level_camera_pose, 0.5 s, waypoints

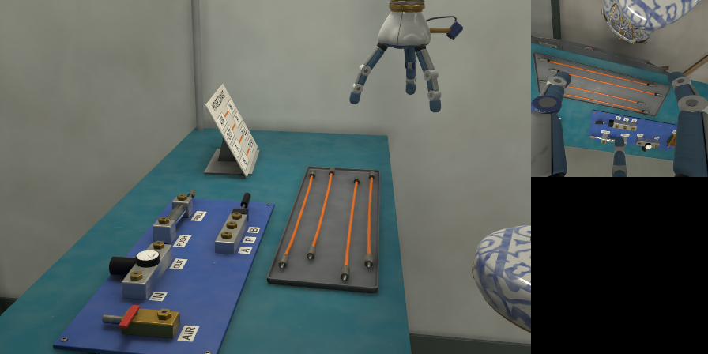R 242 230 1074, 0 100 0, -44 0 -90, 142, tips 0 -82 147, 71 41 147, -71 41 147. Base. Camera 497, 0 34 94, 100 0 0
R561557518500600500456500410142t500500500i500500500m500500500 B500500500

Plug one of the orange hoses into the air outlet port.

B513513531
